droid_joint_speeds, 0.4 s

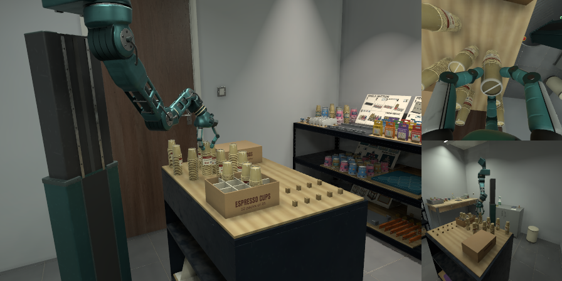R joints -95 34 76 -35 -91 -121, 103 514 207, -1 0 -100, -87 -49 0, 37, tips 0 -27 152, 22 13 152, -24 14 152. Torso joints 826. Base. Camera 725 -701 534, -43 88 -22, 90 43 -5

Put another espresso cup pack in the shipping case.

[0.13, 0.20, 0.36, 0.01, -0.39, -0.42, 0.85, 0.000, 0.000, 0.000, 0.000, 0.000, 0.000, 0.000, 0.000, 0.000, 0.000, 0.000, 0.000, 0.000]
